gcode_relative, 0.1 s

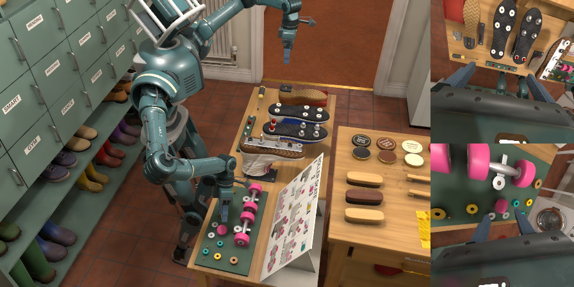R 328 -389 77, 1 -44 -90, 42 -81 40, 52. L 473 223 434, 0 0 -100, 0 -100 0, 110. Base. Camera 624 -1265 1257, -24 71 -66, 96 27 -7

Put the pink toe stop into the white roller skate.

T1 G91 G1 X0.1 Y-7.0 Z1.6 A6.0 B1.4 C5.9 S51.8
